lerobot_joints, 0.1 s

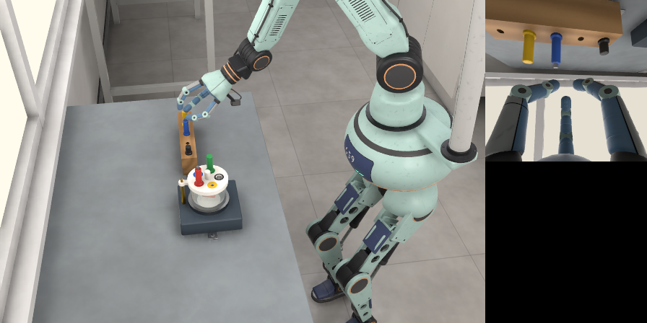R joints 33 24 128 -39 -37 -39, 498 -232 163, 80 -10 -60, 40 82 40, 25, tips 0 -21 146, 18 10 146, -18 10 146. Torso joints 273. Base. Camera 866 1035 1109, -30 -69 -66, -92 39 0
{"j1.pos": 32.7, "j2.pos": 23.9, "j3.pos": 128.0, "j4.pos": -39.4, "j5.pos": -37.4, "j6.pos": -39.0, "grip.pos": 18, "thumb_x.pos": 0.0, "thumb_y.pos": -20.6, "thumb_z.pos": 146.1, "index_x.pos": 18.3, "index_y.pos": 10.3, "index_z.pos": 146.4, "middle_x.pos": -17.9, "middle_y.pos": 10.1, "middle_z.pos": 146.4, "t1.pos": 273.3, "forward.pos": 0.0, "left.pos": 0.0, "turn_left.pos": 0.0}

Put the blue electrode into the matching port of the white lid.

{"j1.pos": 33.6, "j2.pos": 28.2, "j3.pos": 127.2, "j4.pos": -35.5, "j5.pos": -39.9, "j6.pos": -42.6, "grip.pos": 18, "thumb_x.pos": 0.0, "thumb_y.pos": -20.4, "thumb_z.pos": 145.9, "index_x.pos": 18.5, "index_y.pos": 10.5, "index_z.pos": 146.5, "middle_x.pos": -18.0, "middle_y.pos": 10.1, "middle_z.pos": 146.3, "t1.pos": 273.3, "forward.pos": 0.0, "left.pos": 0.1, "turn_left.pos": 0.0}
